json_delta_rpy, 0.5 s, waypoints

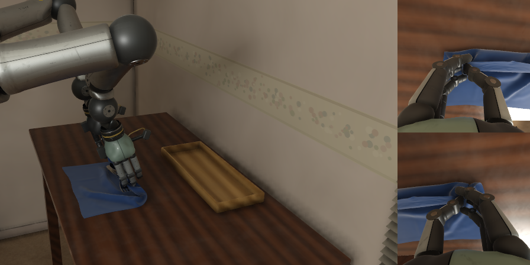R 469 -62 63, 30 0 -95, -2 -100 -1, 0, tips 0 -7 144, 23 -6 144, 0 9 148, -23 -2 144. L 463 145 63, 30 0 -95, 2 -100 1, 0, tips 0 7 145, 23 6 144, 0 -9 148, -23 2 144. Base. Camera 156 -1133 649, 41 84 -37, 90 -43 4

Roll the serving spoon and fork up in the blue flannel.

{"right": {"position": {"x": -15.5, "y": -2.1, "z": -7.6}, "rotation": {"roll": -0.4, "pitch": -2.3, "yaw": -0.3}, "thumb": {"thumb_x": 0.0, "thumb_y": 11.8, "thumb_z": -5.6}, "index": {"index_x": 0.0, "index_y": 0.0, "index_z": -0.1}, "middle": {"middle_x": 0.0, "middle_y": -12.2, "middle_z": -5.0}, "ring": {"ring_x": 0.0, "ring_y": 0.1, "ring_z": -0.3}}, "left": {"position": {"x": -16.0, "y": 1.5, "z": -6.7}, "rotation": {"roll": -0.1, "pitch": -2.2, "yaw": 0.5}, "thumb": {"thumb_x": 0.0, "thumb_y": -12.4, "thumb_z": -5.6}, "index": {"index_x": 0.0, "index_y": -0.4, "index_z": 0.4}, "middle": {"middle_x": 0.0, "middle_y": 10.7, "middle_z": -3.8}, "ring": {"ring_x": 0.0, "ring_y": 0.0, "ring_z": 0.4}}, "base": {"forward": -0.1, "left": 0.0, "turn_left": 0.0}}
